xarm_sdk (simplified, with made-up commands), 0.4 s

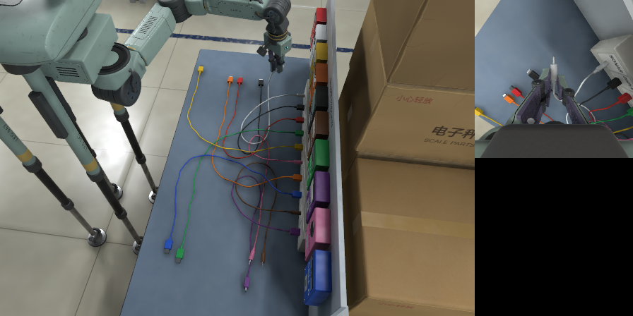R 704 288 118, 10 11 -99, 74 -67 0, 11. Base. Camera 693 -717 975, -8 56 -82, 99 14 0
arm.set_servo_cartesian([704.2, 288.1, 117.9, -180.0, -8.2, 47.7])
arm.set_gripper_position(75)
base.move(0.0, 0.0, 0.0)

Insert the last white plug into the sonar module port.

arm.set_servo_cartesian([706.5, 293.8, 150.6, -180.0, -8.1, 30.6])
arm.set_gripper_position(1)
base.move(0.1, 0.0, 0.0)
